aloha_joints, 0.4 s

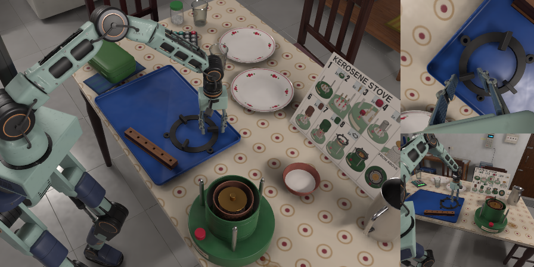R joints -64 64 -28 75 34 49 90, 439 444 788, 0 1 -100, -89 -46 -1, 58. Torso joints 369. Base. Camera 803 -515 1958, -26 60 -76, 93 38 -2
[-1.115, 1.119, -0.493, 1.302, 0.599, 0.860, 1.562, 0.42, 0.369, 0.000, 0.000, 0.000]

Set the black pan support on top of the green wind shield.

[-1.115, 1.119, -0.493, 1.302, 0.599, 0.860, 1.563, 0.08, 0.369, 0.000, 0.000, 0.000]
